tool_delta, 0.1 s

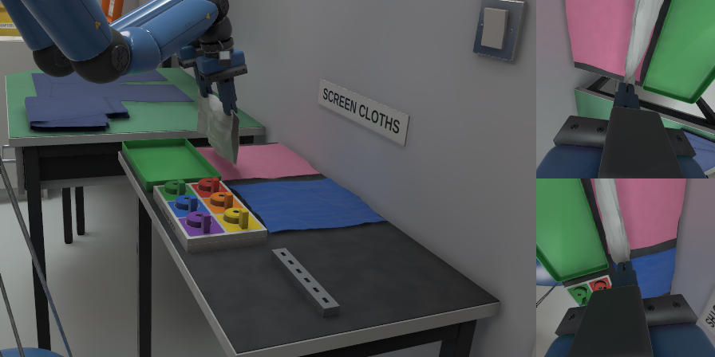R -63 308 1293, 22 97 10, 89 -24 38, 2. L -132 308 1455, 22 97 10, -89 24 -38, 2. Base. Camera 472, 2 34 94, 100 -7 0

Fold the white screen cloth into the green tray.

R500500500500500500499 L500500500500500500502 B500500500
